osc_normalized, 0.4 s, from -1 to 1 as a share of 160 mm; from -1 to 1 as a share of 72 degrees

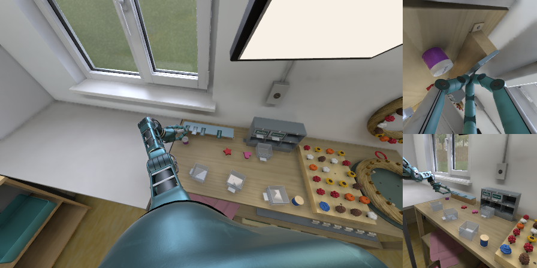R 642 -117 84, 27 -88 -39, 43 -26 87, 4, tips 0 -9 153, 9 5 153, -10 6 152. Base. Camera 102 -26 732, 59 -21 -78, -33 -94 0

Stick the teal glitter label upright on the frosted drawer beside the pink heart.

[0.019, -0.013, 0.058, -0.012, -0.025, 0.001, 1.00, 0.000, 0.000, 0.000, 0.000, 0.000, 0.000, 0.000, 0.000, 0.000, 0.000, 0.000, 0.000]
